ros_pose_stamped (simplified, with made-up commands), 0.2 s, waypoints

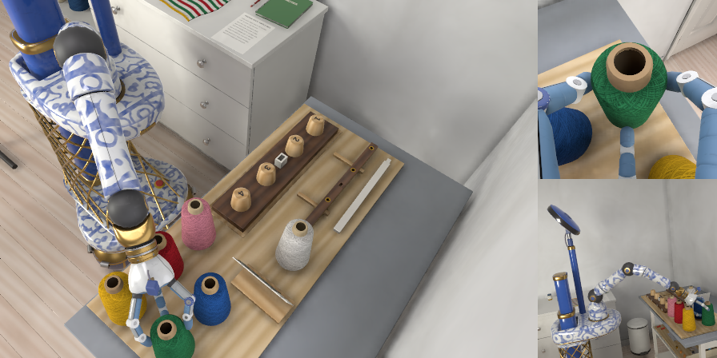R 750 -333 933, 69 -33 -65, -66 -64 -38, 78, tips 0 -43 146, 38 24 146, -46 26 146. Base. Camera 1000 -424 1794, -32 48 -82, 76 65 8
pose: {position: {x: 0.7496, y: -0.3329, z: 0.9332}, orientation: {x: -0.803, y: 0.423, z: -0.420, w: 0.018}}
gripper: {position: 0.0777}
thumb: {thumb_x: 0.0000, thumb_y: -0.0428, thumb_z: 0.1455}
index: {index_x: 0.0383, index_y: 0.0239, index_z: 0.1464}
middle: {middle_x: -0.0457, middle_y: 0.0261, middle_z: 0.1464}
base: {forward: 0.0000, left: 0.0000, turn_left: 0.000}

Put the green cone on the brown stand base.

pose: {position: {x: 0.7496, y: -0.3332, z: 0.9326}, orientation: {x: -0.803, y: 0.424, z: -0.419, w: 0.019}}
gripper: {position: 0.0628}
thumb: {thumb_x: 0.0000, thumb_y: -0.0333, thumb_z: 0.1447}
index: {index_x: 0.0264, index_y: 0.0110, index_z: 0.1444}
middle: {middle_x: -0.0456, middle_y: 0.0258, middle_z: 0.1471}
base: {forward: -0.0002, left: 0.0000, turn_left: 0.000}
